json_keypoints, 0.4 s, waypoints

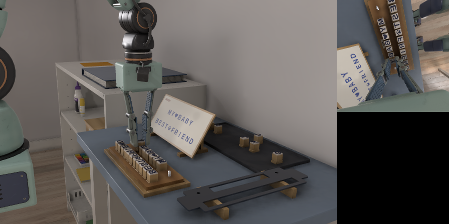R 360 58 53, 0 0 -100, -100 1 0, 17. Base. Camera 59 -674 333, 44 86 -26, 89 -46 0
{"arm": {"points": [359.7, 58.3, 173.3, 378.2, 57.6, 53.3, 341.1, 57.9, 53.3]}, "base": [0.0, 0.0, 0.000]}

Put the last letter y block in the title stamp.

{"arm": {"points": [359.7, 58.2, 170.0, 374.4, 57.6, 50.0, 345.1, 57.8, 50.0]}, "base": [0.0, -0.2, 0.000]}
